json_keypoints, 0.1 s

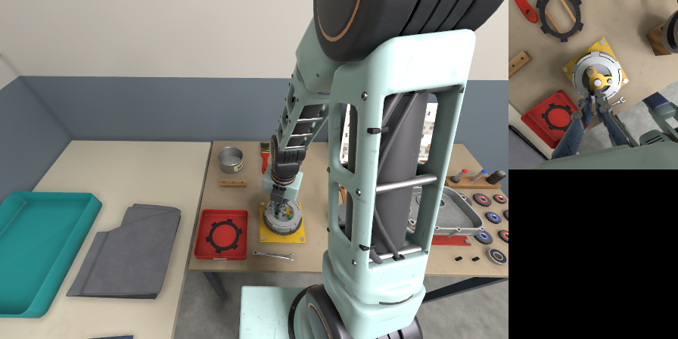R 345 69 124, 0 0 -100, -32 -95 0, 9. Base. Camera -4 136 752, 63 1 -77, 2 -100 0
{"arm": {"points": [345.1, 69.6, 243.6, 349.8, 83.1, 123.6, 340.5, 55.8, 123.6]}, "base": [0.0, 0.0, 0.000]}

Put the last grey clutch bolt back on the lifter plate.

{"arm": {"points": [347.1, 72.7, 243.6, 356.1, 81.4, 123.6, 338.1, 63.7, 123.6]}, "base": [0.0, -0.1, 0.000]}
